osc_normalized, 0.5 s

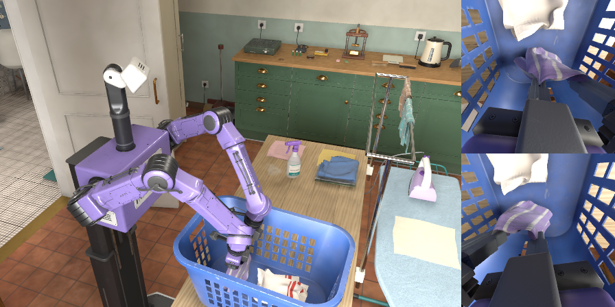R 475 -41 956, -20 21 -96, 9 -97 -23, 2. L 478 45 955, -21 -20 -96, -16 -96 23, 3. Base. Camera 845 -935 2032, -33 78 -53, 92 39 -1

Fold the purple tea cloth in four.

[-0.082, 0.003, 0.653, 0.000, -0.116, 0.009, 0.97, -0.087, 0.005, 0.652, -0.009, -0.125, -0.006, 0.95, 0.000, 0.000, 0.000]
